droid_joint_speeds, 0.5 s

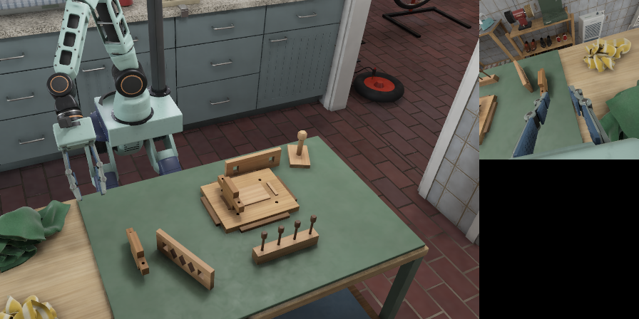R joints 96 9 58 126 68 25 80, 503 -239 163, 76 1 -65, 1 -100 0, 48. Torso joints 219. Base. Camera 1457 -332 1017, -68 37 -63, 44 90 6

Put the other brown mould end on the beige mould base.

[-1.08, 0.26, -0.52, -0.28, -0.69, -0.44, 0.97, 0.62, 0.000, 0.000, 0.000, 0.000]
